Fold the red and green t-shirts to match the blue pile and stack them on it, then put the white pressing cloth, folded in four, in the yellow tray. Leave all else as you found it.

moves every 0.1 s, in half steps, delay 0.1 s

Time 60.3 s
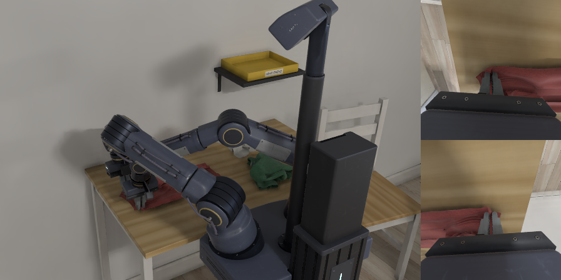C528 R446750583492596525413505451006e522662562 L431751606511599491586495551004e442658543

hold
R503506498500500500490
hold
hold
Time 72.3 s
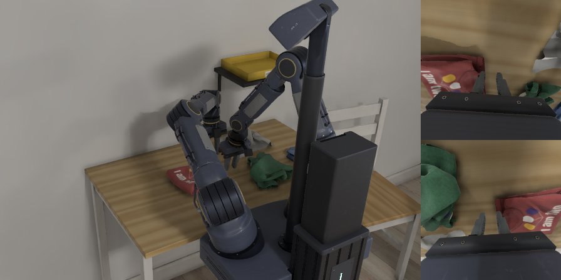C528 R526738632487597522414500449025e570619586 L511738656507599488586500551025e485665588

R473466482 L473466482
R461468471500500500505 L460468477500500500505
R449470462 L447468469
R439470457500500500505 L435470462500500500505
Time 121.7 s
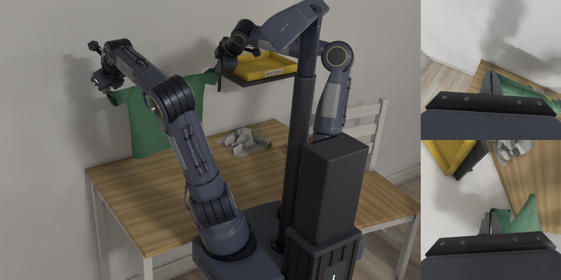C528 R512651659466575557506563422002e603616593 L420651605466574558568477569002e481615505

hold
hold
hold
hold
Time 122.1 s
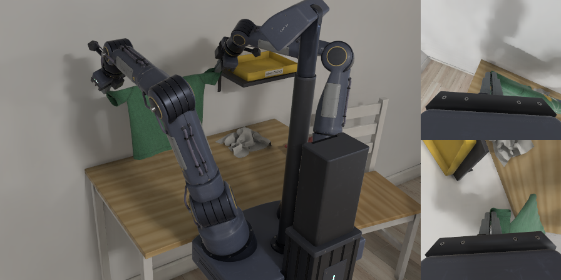C528 R512651659466574557506563422002e603616593 L420651605466574558568477569002e481615505

hold
hold
hold
hold
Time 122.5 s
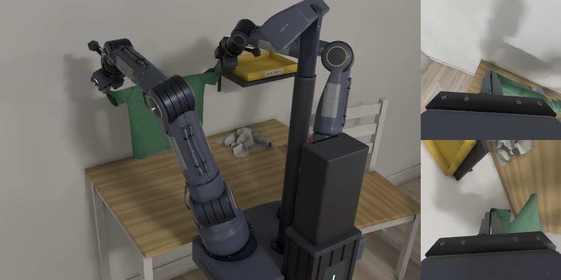C528 R512651659466574557506563422002e603616593 L420651605466574558568477569002e481615505

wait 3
R488496508 L500496514
R474494515 L500494532
R467496523 L500496542
R467494523 L501494540
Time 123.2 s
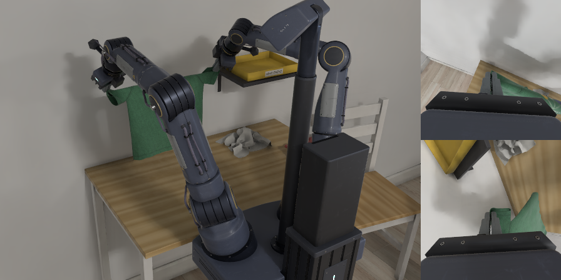C528 R510650661466575557506563422002e600617595 L419650608466574558568477569002e481615508

R469492519 L502492538
R468492520 L503492539
R469494522 L501492540
R469494522 L501492540
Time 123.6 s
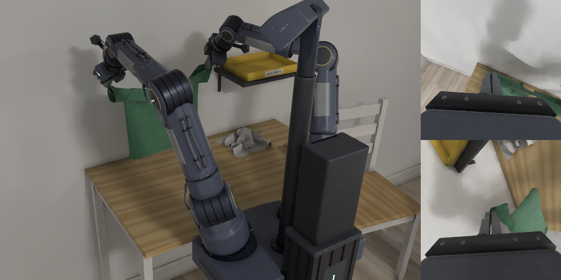C528 R502649666466575557506563422002e592619600 L419649617466574558568477569002e480615517

R469494522 L500494539498498501500
R469494519 L499494534
R481494511 L500496522
R497496502 L502498506
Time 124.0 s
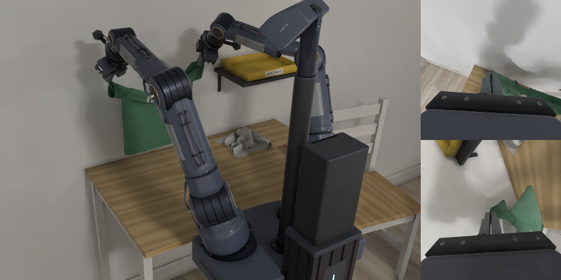C528 R495648671466575557506563422002e583622604 L419648626466575557568478570002e479616526

L503496498
hold
hold
hold
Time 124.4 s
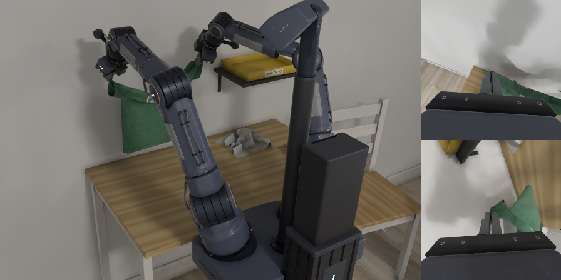C528 R494648671466574558506563422002e583622604 L419648627466575557568478570002e479617527

hold
hold
hold
hold
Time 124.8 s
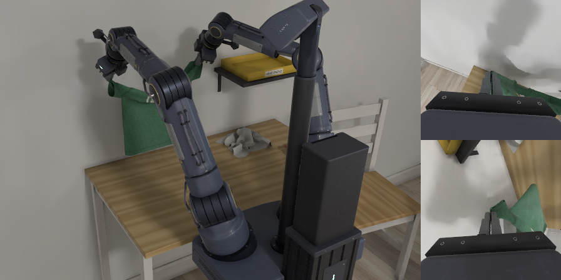C528 R494648672466575558506563422002e583622604 L419648627466575557568478570002e479617527

hold
hold
hold
hold
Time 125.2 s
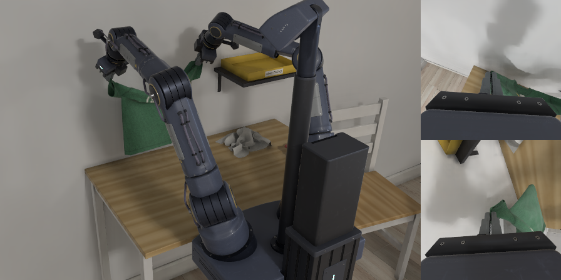C528 R494648672466575558506563422002e583622604 L419648627466575557568478570002e479617527

hold
hold
hold
hold
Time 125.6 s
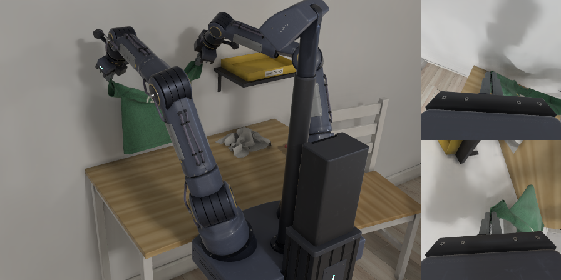C528 R494648672466575558506563422002e583622604 L419648627466575557568478570002e479617527

hold
hold
hold
hold
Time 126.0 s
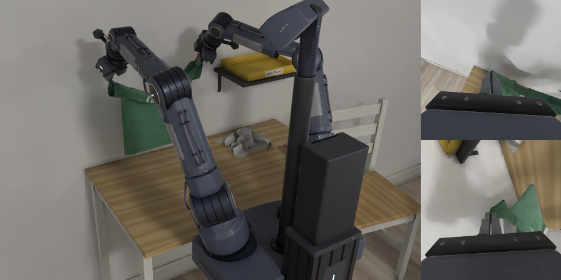C528 R494648672466575558506563422002e583622604 L419648627466575557568478570002e479617527

R491518518 L491518518
R482538537501500502500 L482536537502502499500
R481550540 L481548540
R490544524 L490544521
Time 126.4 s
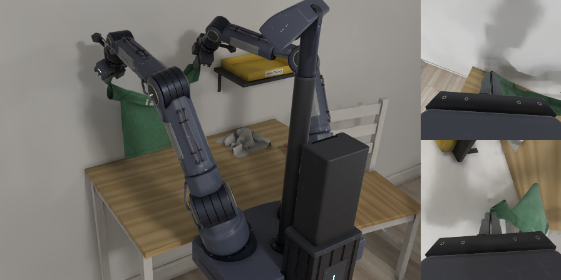C528 R492654677466574558506563422002e580624607 L416653632466575557568477570002e477618531

R503540501 L503540501
R511540488500502500500 L510540486
R516540477497502499500 L516540477500500500500
R517540471 L518540473497500499500
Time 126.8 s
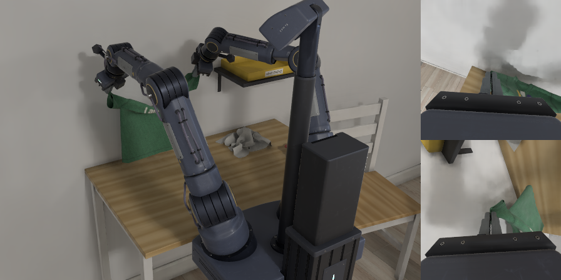C528 R492663677466574558505563422002e581625608 L416663632466574558568477569002e476619531

R520540469496500498500 L518540470496500498500
R520538469496500498500 L518536470495500496500
R522540468495500496500 L518538466495500496500
R522538465495500496500 L521538464495500496500
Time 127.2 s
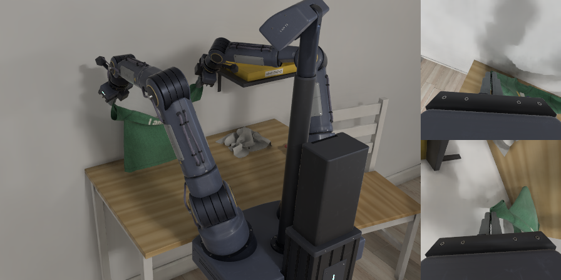C528 R495672671467576556506561421002e585623606 L420672626468577556568478570002e477617526

R524536464495500496500e521496495 L521538461496500498500e511492478
R525536463494500499500 L521536461494500499500
R526538460494500499500 L523538460493502497500
R526538460495500496500 L522536458495500496500
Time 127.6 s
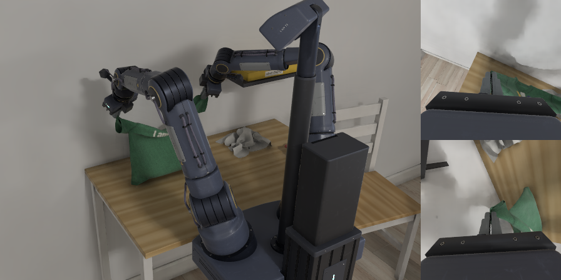C528 R500680663469579553507557419002e590621604 L424680618469579553567479571002e479615521

R526538460495500496500 L522538458495500496500
R526540460495500496500 L525540459495500496500
R526542457492500496500 L526542457493500497500
R526544457492500496500 L525544456492500496500
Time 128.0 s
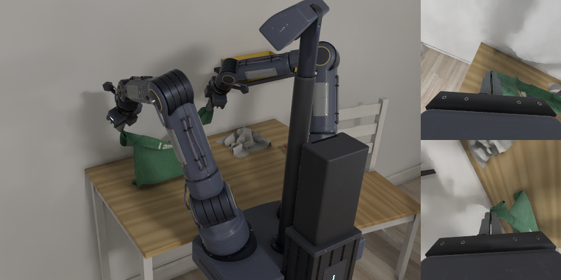C528 R506689655471582550509554417002e594620601 L429689610471582550567480572002e480615515

R526544457492500496500 L525546456491500494500
R529548453489500495500 L526548453489500495500
R530550452489500495500 L527548452489500495500
R531550454491500494500 L527548452491500494500
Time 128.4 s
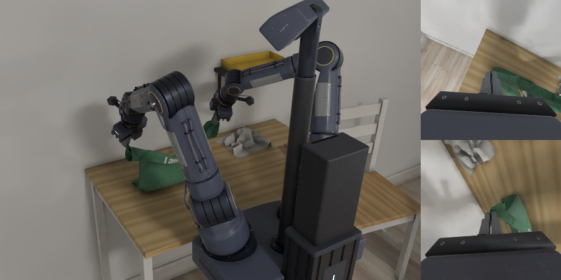C528 R511699646474586544511548413002e596619599 L434699600474586544566483573002e480615511

R529548453491500494500 L527548452491500494500
R529548453489500495500 L527550452491500494500
R528546456489500495500 L527546455491500494500
R528546456491500494500 L525544456489500495500
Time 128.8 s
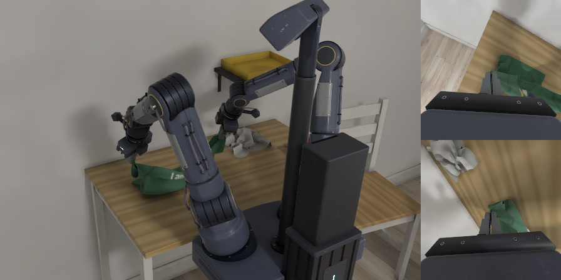C528 R517710636477589539513542410002e597618598 L440710590478590539565484574002e481615508

R525544456491500494500 L524542457489500495500
R526544457491500494500 L524542457491500494500
R525540459489500495500 L524542457492500496500
R523538460489500495500 L523540460491500497500
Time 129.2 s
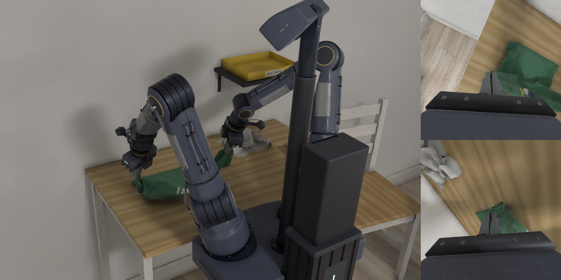C528 R523720627481593533514536408002e596618598 L445719581482593532565487575002e480615507

R526538460491500494500 L524538461489500495500
R526540460491500494500 L523538460491500494500
R524538461489500495500 L523538460491500494500
R525538463489500495500 L521536461491500494500
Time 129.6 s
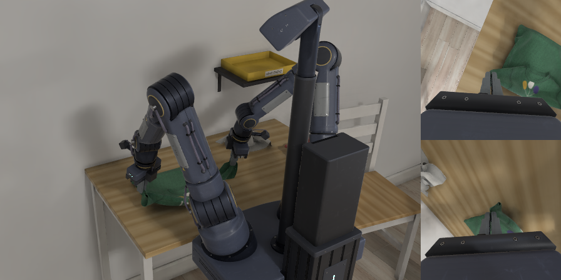C528 R527727620484595527515530406002e594619599 L449727574485595527564489576002e480615508

R524536464491500494500 L523536462489500495500
R523538462491500494500 L521538461491500497500
R522536465492500496500 L518536463492500496500
R522536465493500497500 L519536465492500496500
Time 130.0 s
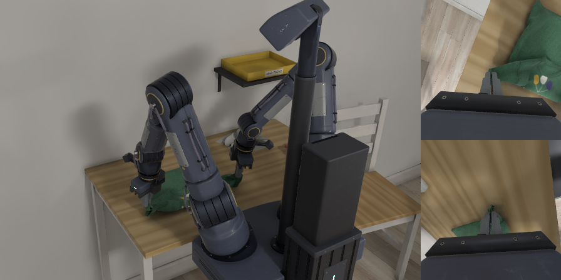C528 R533736611489597520516522404002e591620601 L454736565489597520564492576002e479615511

R523536467493500497500 L519534465493500497500e498502528
R522534468493500497500 L518532466496500498500e498502528
R515520480 L511520480496500498500
R507506493499500498500 L504506492
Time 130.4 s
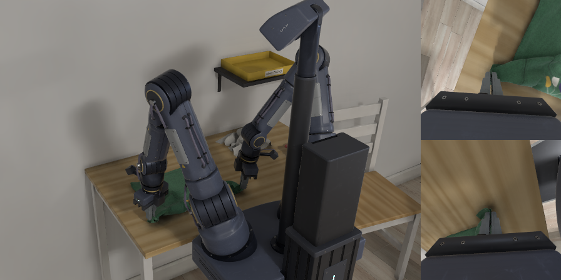C528 R537744605490598516517517403002e586621603 L458744558491598516564493577002e478616517

R502500499
hold
hold
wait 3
R501504519498508501500 L482506510500504500500
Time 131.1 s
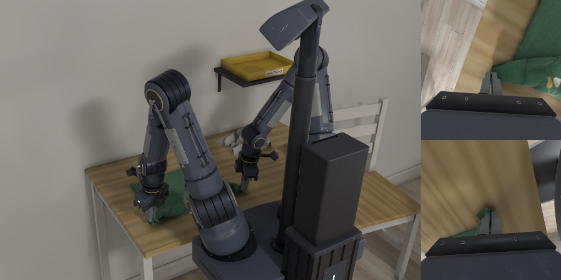C528 R537744605491598516517517403002e585621603 L458744558492599515564494577002e478616518

R501510540496518501500 L465512519498508501500
R500512546494522502500 L462514522497508499500e466518521
R503510539494524502500 L466510518497508499500e466516511
R504506527496522501500 L474506511498506501500e475512505
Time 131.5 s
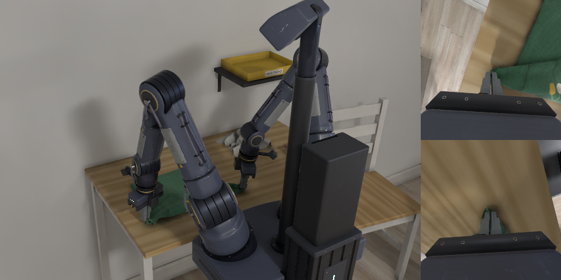C528 R537746611492599514506514401002e586623606 L452746561492599514567495574002e473618522

R504504519496520501510 L482502505498506501510e483508504
R504502509498514501507 L488500501498506501507e490506500
R505500504500506500514 L494500499498502501514e492504496
R504498499 L498500497
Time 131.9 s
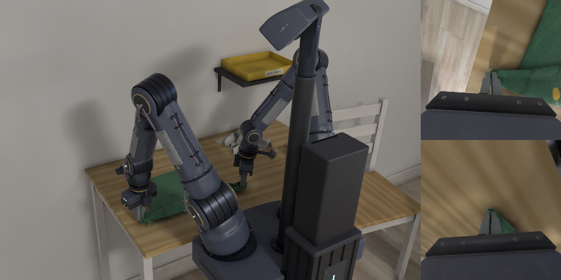C528 R537747616493599512492511401002e586625609 L447747563493599513570496571002e469620522

R504498502500500500513 L498498497500500500523
R506498501 L498498497
R507498503 L497498495
R513496505 L490494492e493502486
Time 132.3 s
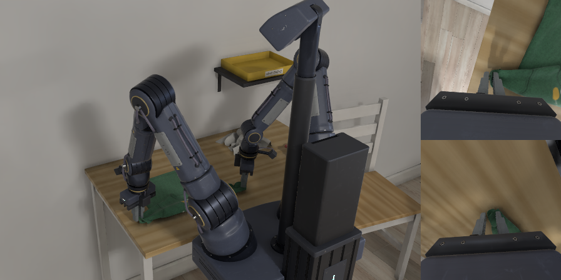C528 R538747616493599512492511401025e587625609 L446747562493599512571496571009e468621521

R521492510 L482490488e490502475
R525486512 L478486486e495500475
R522480511 L479480488500498500500
R512472506500496500500 L488472494499488498500
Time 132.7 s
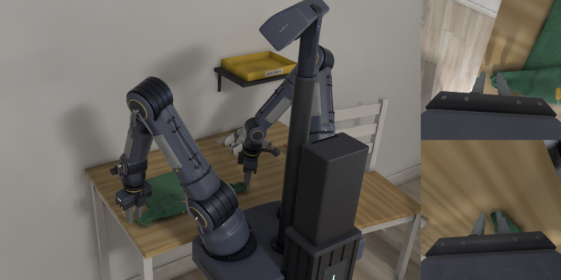C528 R542745619493599512492511401025e591624608 L443746560493599513570496571025e467621517

R501464504499490498500 L497462502501478497500
R492452506498488497500 L502452510499472496500
R488444508498488497500 L503444515498470497500
R484440511498488497500 L503440522498470497500
